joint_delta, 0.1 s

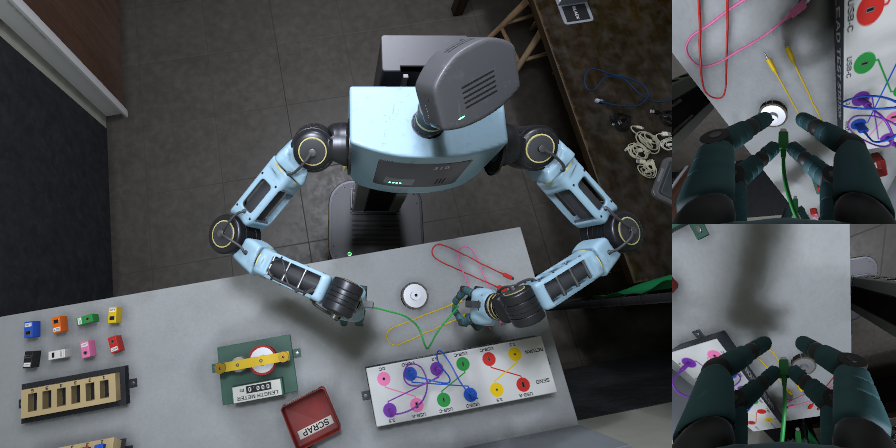R joints 55 47 -52 122 78 -101 -107, 402 -137 177, 2 17 -99, -99 13 0, 24, tips 19 -20 131, 19 20 131, -19 12 131, -19 -12 131. L joints 64 51 -62 119 -93 92 56, 406 134 176, -3 -23 -97, 99 -13 0, 23, tips 19 20 131, 19 -20 131, -19 -12 131, -19 11 131. Torso joints 729. Base. Camera 453 -190 1209, -25 0 -97, 0 100 0

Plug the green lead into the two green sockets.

R500500500502500500501501i500500500m500485493r500515493 L500500500500500500500501t500499500i500500500m500516492r500484492 B500500500
